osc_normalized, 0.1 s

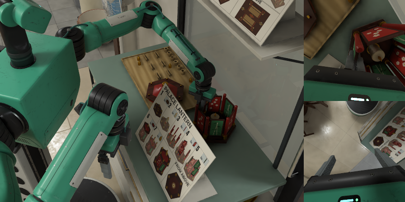R 455 -208 1308, 0 0 -100, 0 100 0, 110. L 584 406 941, 1 0 -100, 96 -26 1, 5. Base. Camera 733 -708 2064, -23 68 -70, 95 31 -2

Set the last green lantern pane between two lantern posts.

[0.000, 0.000, 0.000, 0.000, 0.000, 0.000, -1.00, 0.000, 0.000, 0.000, 0.000, 0.000, 0.000, 0.63, 0.000, 0.000, 0.000]
